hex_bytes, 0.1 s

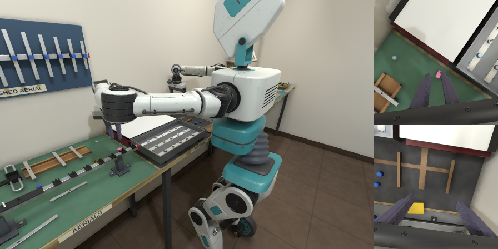R -49 418 1238, 7 99 8, -77 0 64, 110. L -334 424 749, -1 97 23, 100 0 6, 26. Base. Camera 1306, 1 42 91, 100 -3 0

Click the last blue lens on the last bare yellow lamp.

80080080080080080023C83B6D28358178BE7BDCB8800800800
